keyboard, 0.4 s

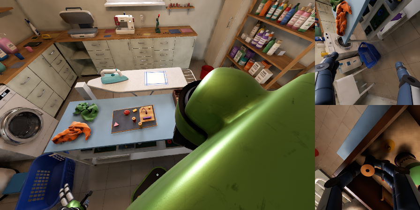R 400 801 778, 12 97 19, -54 23 -81, 23, tips 0 -20 145, 12 20 146, -12 20 146. L -420 713 -38, -59 69 42, 56 72 -41, 126, tips 0 75 145, 12 -74 147, -12 -74 147. Base. Head -48 52. Camera 855, 0 79 61, 100 0 0

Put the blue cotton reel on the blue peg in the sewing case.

R> f1 x15 thumb 0 -1 1 index 0 1 1 middle 0 1 1
